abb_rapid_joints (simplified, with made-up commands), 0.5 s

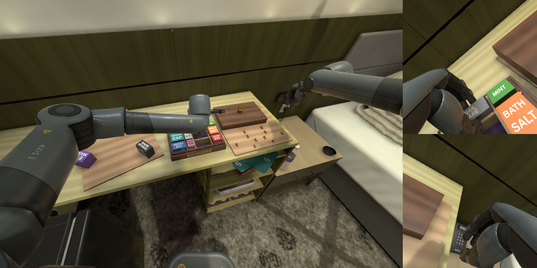R joints 86 71 -99 72 96 -38 21, 729 -419 141, -1 1 -100, 100 0 -1, 13, tips 17 32 124, 25 62 125, 6 62 124, -13 40 66. L joints 77 37 -88 91 44 -73 97, 660 27 62, 1 1 -100, -97 -26 -1, 26, tips 17 -24 124, 25 -66 125, 6 -66 125, -13 -42 57. Torso joints 666. Base. Camera 130 1 561, 69 1 -73, 2 -100 0
T_ROB_R: MoveAbsJ [85.8,71.4,-98.6,72.2,96.0,-37.9,21.2], v10, fine, tool0;
T_ROB_R: g_MoveTo 13.1;
T_ROB_R: Set_thumb [16.5,32.1,123.8];
T_ROB_R: Set_index [24.8,61.7,124.5];
T_ROB_R: Set_middle [5.6,61.7,124.4];
T_ROB_R: Set_ring [-13.1,40.1,66.5];
T_ROB_L: MoveAbsJ [77.3,36.9,-87.8,90.8,44.1,-73.0,97.4], v10, fine, tool0;
T_ROB_L: g_MoveTo 25.7;
T_ROB_L: Set_thumb [16.6,-23.9,123.6];
T_ROB_L: Set_index [25.3,-66.4,124.7];
T_ROB_L: Set_middle [5.6,-65.8,124.9];
T_ROB_L: Set_ring [-13.5,-41.9,56.7];
Set_torso [666.3];
Set_base [0.0,0.0,0.0];

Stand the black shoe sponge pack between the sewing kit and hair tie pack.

T_ROB_R: MoveAbsJ [85.9,71.4,-98.7,72.4,95.7,-37.9,21.6], v10, fine, tool0;
T_ROB_R: g_MoveTo 13.0;
T_ROB_R: Set_thumb [16.6,32.2,123.8];
T_ROB_R: Set_index [24.7,61.7,124.5];
T_ROB_R: Set_middle [5.6,62.0,124.4];
T_ROB_R: Set_ring [-13.3,40.1,66.6];
T_ROB_L: MoveAbsJ [78.7,49.8,-85.0,103.9,47.3,-70.8,89.5], v150, fine, tool0;
T_ROB_L: g_MoveTo 71.0;
T_ROB_L: Set_thumb [16.6,-1.4,123.7];
T_ROB_L: Set_index [27.6,-90.8,124.7];
T_ROB_L: Set_middle [5.6,-90.8,125.0];
T_ROB_L: Set_ring [-13.3,-40.2,65.4];
